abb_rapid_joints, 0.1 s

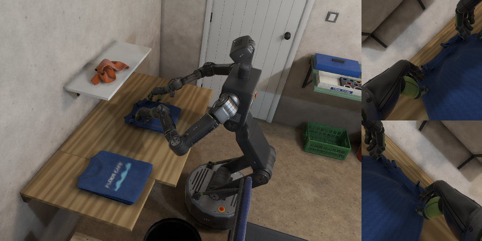R joints 62 26 -81 92 18 -54 63, 587 -18 54, 28 9 -96, 90 31 29, 16, tips 15 31 125, 21 63 126, 4 63 125, -13 63 122, -27 66 110. L joints 43 46 -59 106 16 -56 55, 562 185 54, 29 -3 -96, -95 13 -29, 17, tips 15 -31 125, 21 -62 125, 4 -63 125, -13 -63 122, -28 -65 110. Torso joints 413. Base. Camera -156 1484 1327, 25 -72 -65, -92 -39 7
T_ROB_R: MoveAbsJ [61.5,25.7,-80.8,92.0,17.8,-54.1,62.9], vmax, fine, tool0;
T_ROB_R: g_MoveTo 16.5;
T_ROB_R: Set_thumb [15.1,31.3,124.6];
T_ROB_R: Set_index [20.7,62.8,125.8];
T_ROB_R: Set_middle [4.1,62.8,125.1];
T_ROB_R: Set_ring [-12.7,63.4,121.8];
T_ROB_R: Set_little [-27.1,65.6,109.5];
T_ROB_L: MoveAbsJ [42.8,45.6,-58.6,106.1,16.3,-56.2,55.2], vmax, fine, tool0;
T_ROB_L: g_MoveTo 16.6;
T_ROB_L: Set_thumb [15.1,-30.8,124.6];
T_ROB_L: Set_index [20.7,-62.3,125.3];
T_ROB_L: Set_middle [3.8,-62.6,125.0];
T_ROB_L: Set_ring [-12.6,-63.0,121.9];
T_ROB_L: Set_little [-27.6,-64.9,109.6];
Set_torso [412.6];
Set_base [0.0,0.0,0.0];

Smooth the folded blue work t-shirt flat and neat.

T_ROB_R: MoveAbsJ [60.5,25.6,-80.9,91.5,16.7,-53.4,63.3], vmax, fine, tool0;
T_ROB_R: g_MoveTo 16.7;
T_ROB_R: Set_thumb [15.2,31.0,124.6];
T_ROB_R: Set_index [20.7,63.0,125.8];
T_ROB_R: Set_middle [4.1,62.7,125.9];
T_ROB_R: Set_ring [-12.6,63.5,121.8];
T_ROB_R: Set_little [-27.0,65.7,109.5];
T_ROB_L: MoveAbsJ [41.9,45.3,-58.7,105.5,15.3,-55.5,55.6], vmax, fine, tool0;
T_ROB_L: g_MoveTo 16.4;
T_ROB_L: Set_thumb [15.2,-30.5,124.7];
T_ROB_L: Set_index [20.6,-62.2,125.2];
T_ROB_L: Set_middle [3.9,-61.8,124.1];
T_ROB_L: Set_ring [-12.6,-63.1,121.9];
T_ROB_L: Set_little [-27.5,-64.9,109.6];
